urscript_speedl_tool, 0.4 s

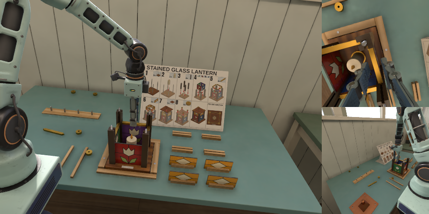R -66 508 743, 0 100 0, 7 0 100, 28. Base. Camera 657, 4 51 86, 100 -8 0

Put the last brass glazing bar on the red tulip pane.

speedl(in_tool([0.061, 0.006, -0.147, 0.01, 0.01, 0.04]), a=5)
rq_move(177)
set_base([0.000, 0.000, 0.000])
